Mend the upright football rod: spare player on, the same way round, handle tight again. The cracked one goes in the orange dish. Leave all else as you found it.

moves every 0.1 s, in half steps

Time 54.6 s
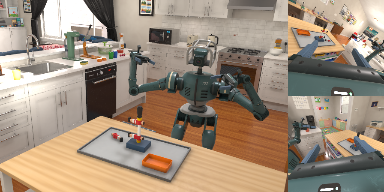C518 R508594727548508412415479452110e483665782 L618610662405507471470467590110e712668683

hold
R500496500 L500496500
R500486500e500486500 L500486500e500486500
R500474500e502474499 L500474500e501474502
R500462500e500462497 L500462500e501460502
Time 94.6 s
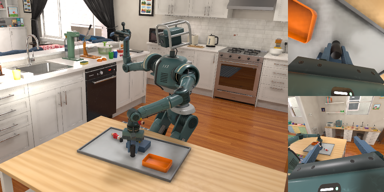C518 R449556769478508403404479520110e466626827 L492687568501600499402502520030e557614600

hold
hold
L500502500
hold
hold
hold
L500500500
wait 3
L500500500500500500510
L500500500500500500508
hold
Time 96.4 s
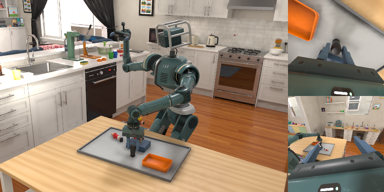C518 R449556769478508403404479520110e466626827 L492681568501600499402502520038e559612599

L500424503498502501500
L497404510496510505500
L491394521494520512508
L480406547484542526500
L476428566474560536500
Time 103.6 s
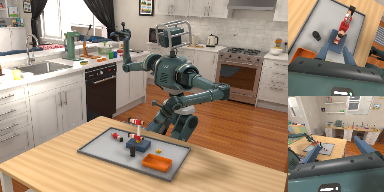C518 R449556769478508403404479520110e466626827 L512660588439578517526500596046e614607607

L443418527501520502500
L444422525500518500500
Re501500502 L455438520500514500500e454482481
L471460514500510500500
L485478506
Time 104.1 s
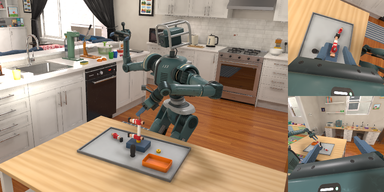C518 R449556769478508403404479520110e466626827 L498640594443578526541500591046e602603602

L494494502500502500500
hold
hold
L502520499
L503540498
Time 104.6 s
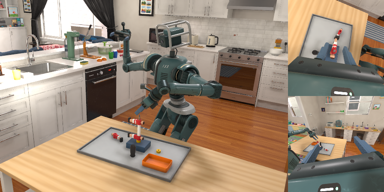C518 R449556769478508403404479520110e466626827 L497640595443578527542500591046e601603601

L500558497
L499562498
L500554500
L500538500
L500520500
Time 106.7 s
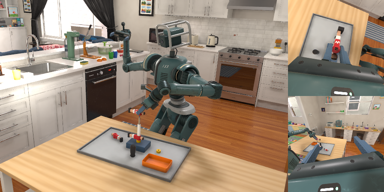C518 R449556769478508403404479520110e466626827 L498638593443578526541500591022e601604601

L532498452500490500500
L544546431501484502500
L553574417502480499500
L555576416500480500500
L554576414500480500500
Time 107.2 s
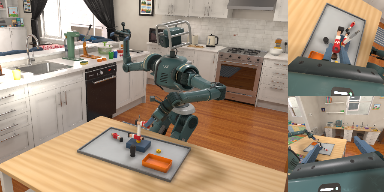C518 R449556769478508403404479520110e466626827 L510652574439577518527499596022e608606604

L554578414500480500500
L556578413500480500500
L555578416497480500500
L553576420497480500500
L547572429499482498500
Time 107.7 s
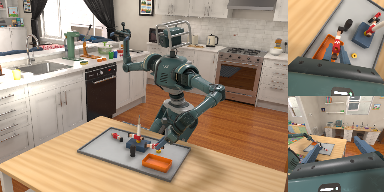C518 R449556769478508403404479520110e466626827 L524672552437577507510500600022e607608604

L529562452500488500500
L514550478
L504528495
hold
hold
hold
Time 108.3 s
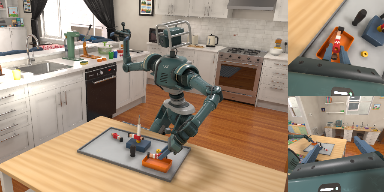C518 R449556769478508403404479520110e466626827 L527681548437577504506500600022e603610602

hold
hold
L500498500
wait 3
L501512504500502500500
L502524506499504498500
L502538506
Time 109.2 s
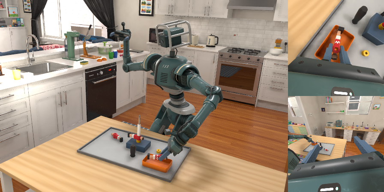C518 R449556769478508403404479520110e466626827 L527684548437578505508500600022e603610602

L501542502
L500536500
L500524500
L500512500
hold
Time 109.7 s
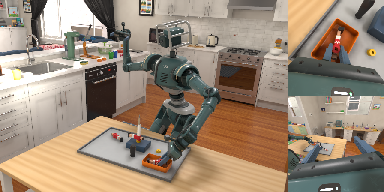C518 R449556769478508403404479520110e466626827 L527691549437578505508500600022e600613601

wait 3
L500502500
hold
hold
L500502500500502500510
L500502500500502500508
hold
hold
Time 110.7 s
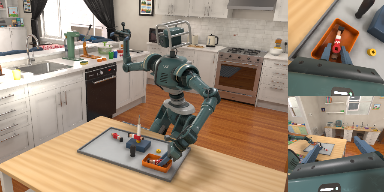C518 R449556769478508403404479520110e466626827 L527691549437577506509500600030e599613601

L500488500
L500468500
L498452514500490500500
L491450536500476500500
L487460551500468500500
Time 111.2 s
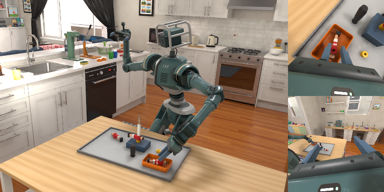C518 R449556769478508403404479520110e466626827 L527683552437578500501500600030e607609604

L487476554500466500500
L487488554500464500500
L487492554500464500500
L485492555501466502516
L487492554503466500500
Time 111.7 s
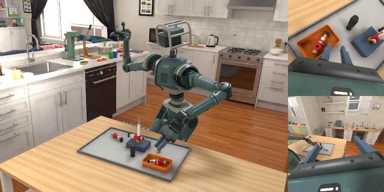C518 R449556769478508403404479520110e466626827 L523678566440577480470501595034e618606609

L487492551502466499500
L489494550500466500500
L489492553500464500500
L482490560500456500500
L475488568500448500500
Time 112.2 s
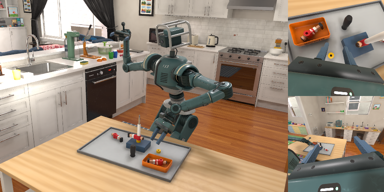C518 R449556769478508403404479520110e466626827 L520676581450578462441501580046e618606609

L468488572501442502500
L456486576501432502500e376526444
L441482579498422501500
L428478572497420500500
L420482563500422500500
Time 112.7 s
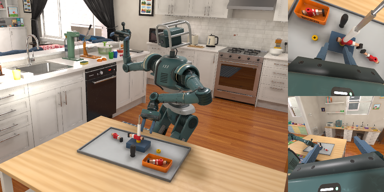C518 R449556769478508403404479520110e466626827 L507671601481576438405501530046e582613598

L411484552502424499500e295506520
L402484546502424499500e305482545
L395480539500426500500e321458563
L395482536500432500500e346454577
Re500502500 L408490530500440500500e375464583
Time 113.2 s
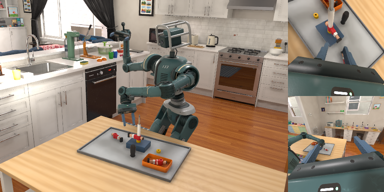C518 R449556769478508403404479520110e466626827 L482667612524576439407501464046e534608610

L420502526500448500500e399474585
L429516522500456500500e413496588
L438536517501462502500e424518587
L452570512500472503500
L472582506498482501500
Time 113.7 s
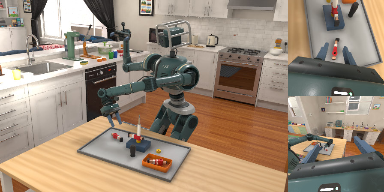C518 R449556769478508403404479520110e466626827 L464673618545576453428500431046e511609633

L488570501
L499542498
L502520499
hold
hold
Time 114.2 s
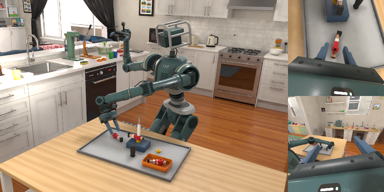C518 R449556769478508403404479520110e466626827 L462683618546575454430500429046e508617639

L500504497
L502516496500502500500
L504532495
L503538498500502500500
L500532500
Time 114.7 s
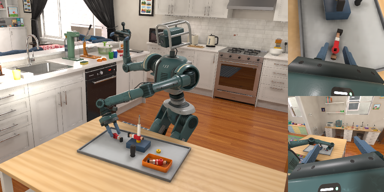C518 R449556769478508403404479520110e466626827 L463688618546575453429500430046e508620640

L500518500
L500506500
hold
L500500500500500500473
hold
hold
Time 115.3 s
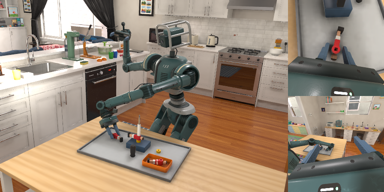C518 R449556769478508403404479520110e466626827 L463691618546575453429500430037e508622641

hold
L498502501
hold
hold
L500502500503500500496
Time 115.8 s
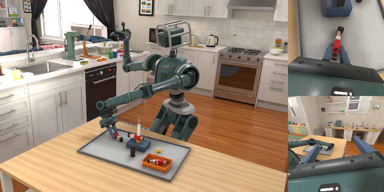C518 R449556769478508403404479520110e466626827 L463691618546575453429499430022e508622642

hold
L500502500500500500500
hold
hold
hold
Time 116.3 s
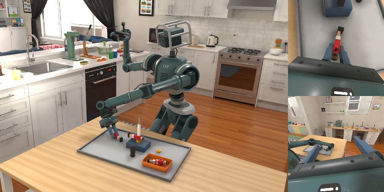C518 R449556769478508403404479520110e466626827 L463691618546575453429500430022e508622642

L500480500
L500456500
L500426500
L502404499
L502388499500502500500
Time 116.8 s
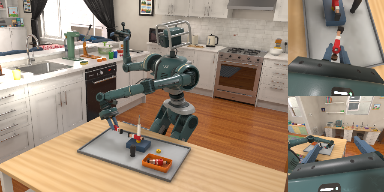C518 R449556769478508403404479520110e466626827 L463674618545576453429499430022e510613636

L504382495502506499500e519420472
L514388482502520499500e535408460
L529396465500538500500e558416436
L542420450500556500500e585430419
L552440438500570500500e610438413
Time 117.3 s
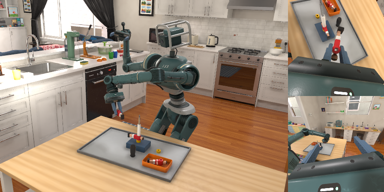C518 R449556769478508403404479520110e466626827 L470648609528576441410500457022e522591621

L554460439500580500500e627452416
L555468443500586500500e644464423
L552474455500588500500
L548478470500588500500
L543482484500588500500
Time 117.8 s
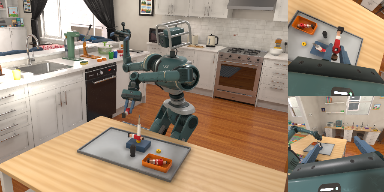C518 R449556769478508403404479520110e466626827 L483641597478576439406500534022e560584602

L540484494500588500500
L538486502500588500500e652546491
L539486506500588500500e641552507
L537486507500584500500e625558516
L536486509500580500500e601556521
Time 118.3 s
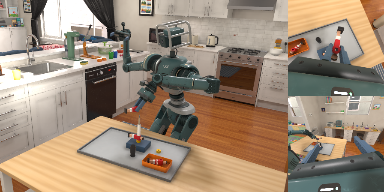C518 R449556769478508403404479520110e466626827 L493637598442577473458500591022e597596601

L537486510500578500500
L540488511500578500500
L541488510500580500500
L543490511500580500500
L540498511498572501500
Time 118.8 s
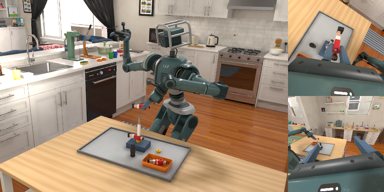C518 R449556769478508403404479520110e466626827 L504634600439577518526498597022e611605605

L526514508500548503500
L512528503500524500500
L504522502
hold
L500500500
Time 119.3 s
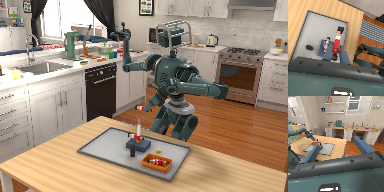C518 R449556769478508403404479520110e466626827 L507638601443577528541498591022e611606605

hold
L495500496
L482500488500502500500
L468502479
L455504468
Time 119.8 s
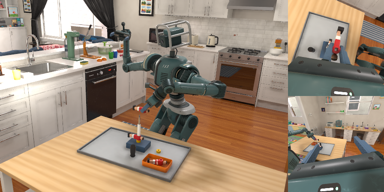C518 R449556769478508403404479520110e466626827 L502638598443577528542498591022e607603604

L455506468498500501500e455470486
L470516479
L489524491
L499528498500500500500
L500520500
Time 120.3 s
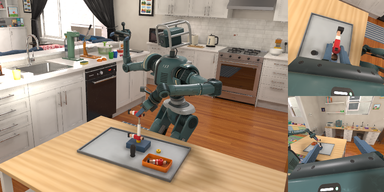C518 R449556769478508403404479520110e466626827 L497643594443577528543499590022e601600601

L500510500
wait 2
L500500500
L501502502
L503504500
L503506500
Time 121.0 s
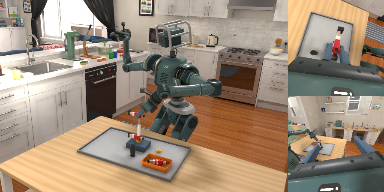C518 R449556769478508403404479520110e466626827 L497644594443577528543499590022e601600601

L500506500
L500506500
L500506500
L500508500
L500508500
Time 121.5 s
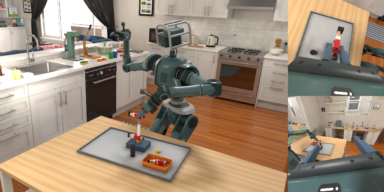C518 R449556769478508403404479520110e466626827 L497646594443577528543499590022e601601601

hold
hold
hold
L500512500
L500524500
L500532500
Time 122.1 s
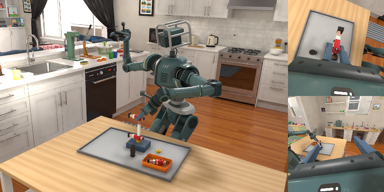C518 R449556769478508403404479520110e466626827 L497649595443577528543499590022e601601601

L499532498
L499528498
L500520500
hold
L500502500
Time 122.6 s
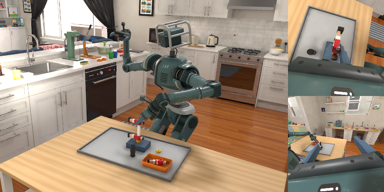C518 R449556769478508403404479520110e466626827 L497655595443577528543499590022e600602601

hold
hold
L500500500500500500510
L500500500500500500508
hold
hold
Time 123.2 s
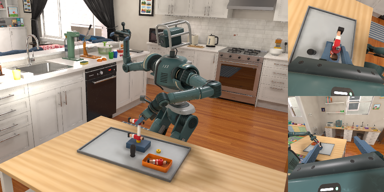C518 R449556769478508403404479520110e466626827 L497655595443577528543499590030e600602601

L500488500
L500468500
L500448500
L500434500
L508442497500498500500
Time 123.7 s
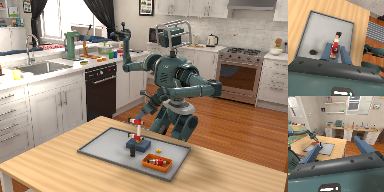C518 R449556769478508403404479520110e466626827 L497645594443577528543499590030e601601601

L520466493500494500500
L534506485500490500500
L546554479499486498500
L554584476499482498516
L556594475500482500500
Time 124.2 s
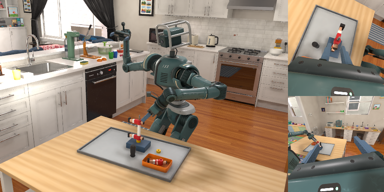C518 R449556769478508403404479520110e466626827 L506651590441578521533500594031e610606605

L556594475500482500500
L556592475500482500500
L556590475500482500500
L556588475499482498500
L548576478499484498500
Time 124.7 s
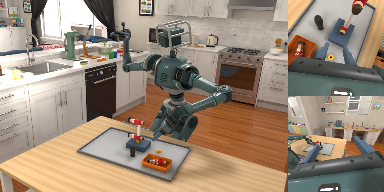C518 R449556769478508403404479520110e466626827 L520673584438577512519499598046e620611611

L535556484499488498500
L522534489500492500500e503494500
L509514496
hold
hold
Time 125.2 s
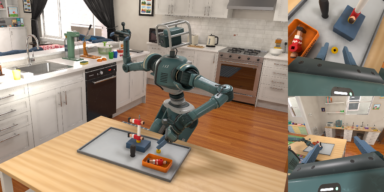C518 R449556769478508403404479520110e466626827 L526683581437578507511500599046e621610612

hold
hold
hold
L498500501
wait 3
L498518501
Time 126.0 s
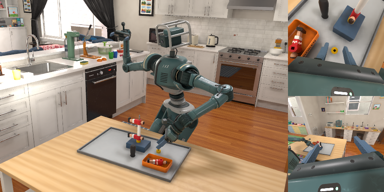C518 R449556769478508403404479520110e466626827 L526683581437578507511500599046e621610612

L498534501
L500540500
L500534500
L500520500
hold
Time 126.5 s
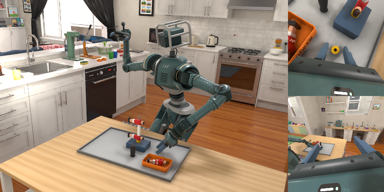C518 R449556769478508403404479520110e466626827 L526691582437578507511500599046e617610609

hold
L500500500500500500475
hold
hold
hold
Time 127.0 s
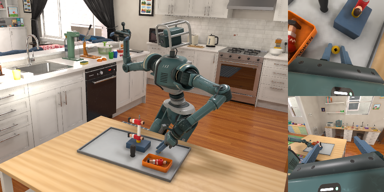C518 R449556769478508403404479520110e466626827 L526691582437578507511500599025e617610609

hold
hold
L500500500500500500495
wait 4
L500478503
L499456506e521496512
L494436519500494500500e530492518
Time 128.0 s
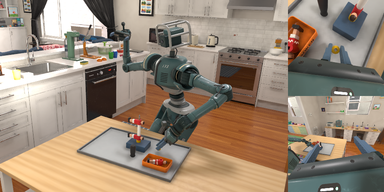C518 R449556769478508403404479520110e466626827 L526685582437578507511500599025e620610610

L487428537500486500500e531494522
L477418554500478500500e536494526
L470412564500472500500e524496520
L462410564502468499500e507498507
L453410554501468502500e489500491
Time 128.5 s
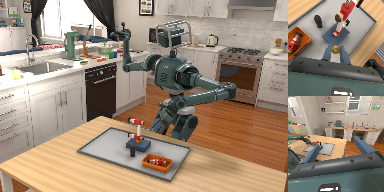C518 R449556769478508403404479520110e466626827 L518663597438578492488500599025e626608615

L443412541501470502500
L438416530501470502500
L434420521503472500500
L435426515503474500500
L447440511500480500500
